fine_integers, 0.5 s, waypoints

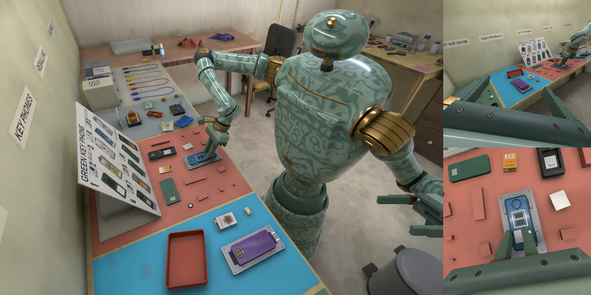R 452 -167 35, 44 -1 -90, -3 -100 0, 21. L 218 402 209, 86 -51 -7, -49 -77 -40, 110. Base. Camera 719 467 675, -35 -66 -66, -89 46 0
45157,-16688,3517,30551,-467,7157,2130,21790,40245,20903,19898,-10249,20801,11000,0,0,0

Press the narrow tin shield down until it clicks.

45139,-16727,3592,30544,-462,7154,830,21803,40258,20893,19898,-10247,20799,11000,1,5,-2
